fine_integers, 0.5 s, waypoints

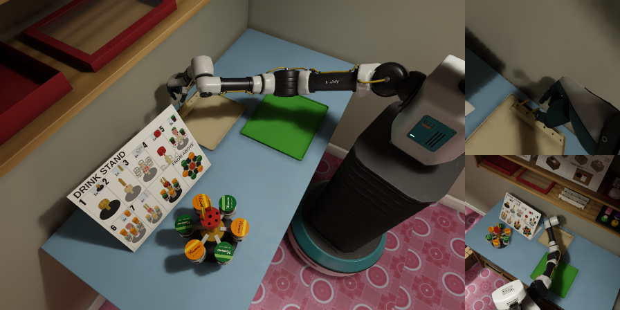R 432 -784 937, 3 -9 -100, 38 -92 9, 7, tips 15 31 124, 15 63 126, 6 44 75, -10 40 66, -21 39 59. Base. Camera 819 -67 1745, -37 -38 -84, -72 69 0
43158,-78384,93745,29932,5953,214,691,1467,3123,12407,1533,6252,12564,642,4377,7451,-958,3995,6584,-2104,3904,5946,0,0,0

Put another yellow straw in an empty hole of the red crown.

43199,-80129,92541,29828,6076,232,664,1467,3114,12409,1520,6250,12561,625,4360,7374,-963,4001,6560,-2082,3896,5948,-8,-10,3
